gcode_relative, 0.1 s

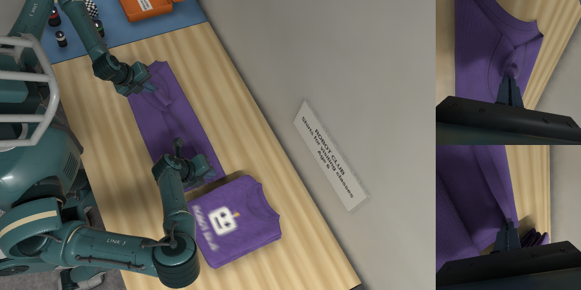R 494 -129 23, 67 4 -75, 74 5 67, 4. L 414 216 36, 60 3 -80, 80 5 60, 3. Base. Camera 243 -544 1134, 25 40 -88, 93 -36 10

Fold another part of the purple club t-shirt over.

T1 G91 G1 X0.0 Y0.0 Z2.0 A0.0 B0.0 C0.0 S15.7
T2 G91 G1 X-1.3 Y-0.5 Z1.0 A0.0 B0.0 C0.0 S17.0
